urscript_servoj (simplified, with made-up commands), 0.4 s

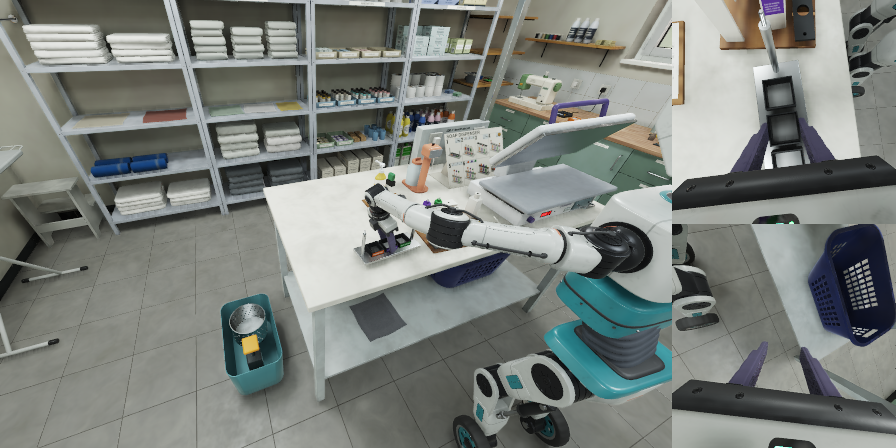R joints -43 19 23 130 -145 71 -72, 258 -360 728, 36 7 -93, 86 -40 30, 60. L joints 95 66 -112 60 -59 76 -93, 495 496 889, 6 -33 -94, -98 -19 0, 53. Torso joints 376. Base. Camera -244 915 1610, 76 -21 -61, -25 -97 3
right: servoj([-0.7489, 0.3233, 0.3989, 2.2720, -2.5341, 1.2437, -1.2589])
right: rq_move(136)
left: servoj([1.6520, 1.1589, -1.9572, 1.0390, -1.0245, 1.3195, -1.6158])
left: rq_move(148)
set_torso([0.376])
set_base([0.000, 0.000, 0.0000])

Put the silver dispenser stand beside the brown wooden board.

right: servoj([-0.7515, 0.3227, 0.4010, 2.2699, -2.5307, 1.2391, -1.2623])
left: servoj([1.6489, 1.1617, -1.9548, 1.0444, -1.0248, 1.3153, -1.6138])
left: rq_move(168)
set_base([0.000, 0.000, 0.0003])
